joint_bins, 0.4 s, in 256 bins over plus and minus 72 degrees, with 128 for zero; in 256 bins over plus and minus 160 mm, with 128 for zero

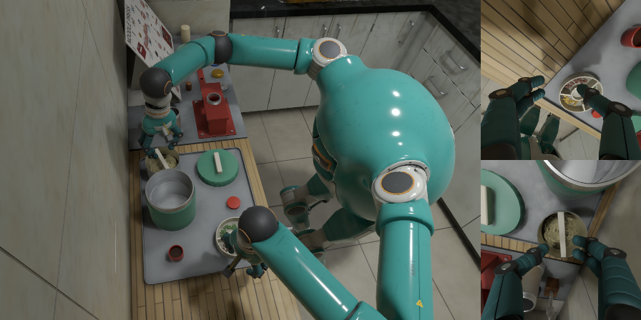R joints 111 46 -57 79 84 -102 37, 601 -92 119, 4 3 -100, 94 34 5, 36, tips 0 -27 146, 12 25 147, -12 25 147. L joints 93 89 -53 124 -80 87 10, 435 249 90, 2 -9 -100, 64 -76 8, 49, tips 0 34 146, 12 -33 146, -12 -33 146. Torso joints 342. Base. Camera 557 506 869, -18 -57 -80, -98 20 8

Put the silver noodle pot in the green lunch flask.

128 128 128 128 128 128 128 73 128 128 128 128 128 128 128 128 128 145 121 112 129 127 130 128 100 128 128 128 128 128 128 128 128 128 127 128 128 128
